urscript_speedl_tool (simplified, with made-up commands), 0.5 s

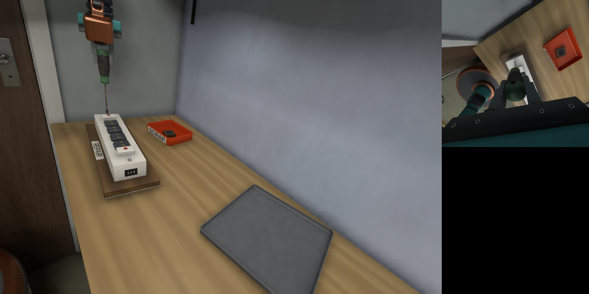R -369 119 711, 0 100 0, 91 0 41, 33. Camera 389, 9 45 89, 98 -19 0

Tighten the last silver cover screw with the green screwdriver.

speedl(in_tool([0.001, -0.003, -0.002, -0.01, 0.00, -2.04]), a=5)
rq_move(200)
